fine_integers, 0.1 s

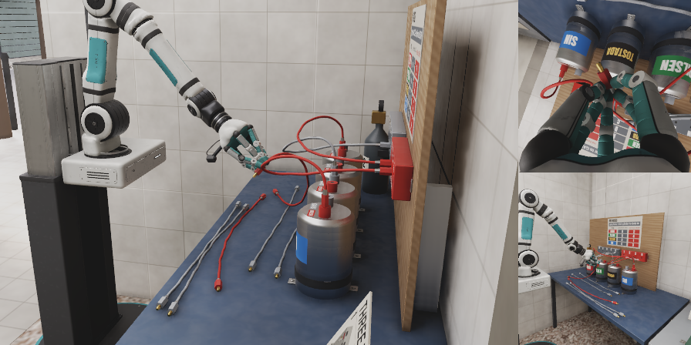R 574 -80 256, 77 -29 -57, 58 69 44, 10, tips 0 -10 150, 24 -5 145, 15 16 147, 0 8 150, 0 0 147. Base. Camera 868 -1380 635, -21 93 -29, 97 23 0
57398,-7996,25598,9624,19520,1170,1033,0,-958,14975,2421,-515,14519,1494,1570,14707,49,822,15011,-24,-10,14738,0,0,0

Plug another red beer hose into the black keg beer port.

61940,-7342,26012,10833,17665,2160,3243,0,2184,12776,-619,194,12606,-818,-1100,12311,2077,-2938,11849,3441,1131,11763,24,0,1
